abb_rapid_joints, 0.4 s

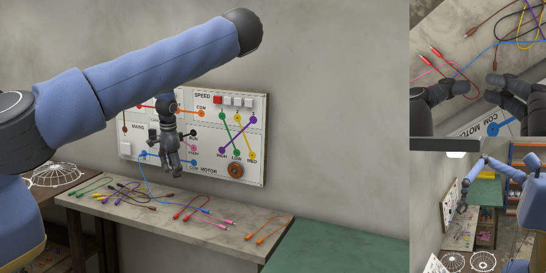R joints 112 29 -121 108 -62 5 114, 770 -117 948, 13 2 -99, 60 80 9, 21, tips 0 -22 159, 15 21 160, -15 20 160. Torso joints 700. Base. Camera -398 -933 1526, 83 48 -29, 50 -87 -1
MoveAbsJ [111.7,28.6,-121.4,107.9,-62.1,4.6,114.2], vmax, fine, tool0;
g_MoveTo 20.5;
Set_thumb [0.0,-22.4,158.7];
Set_index [15.2,20.9,159.9];
Set_middle [-15.2,20.4,160.3];
Set_torso [699.8];
Set_base [0.0,0.0,0.0];

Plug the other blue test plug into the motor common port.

MoveAbsJ [111.3,36.1,-124.0,105.3,-65.0,7.9,121.7], vmax, fine, tool0;
Set_thumb [0.0,-23.1,159.1];
Set_index [15.2,20.8,160.0];
Set_middle [-15.2,20.9,160.5];
Set_torso [699.0];
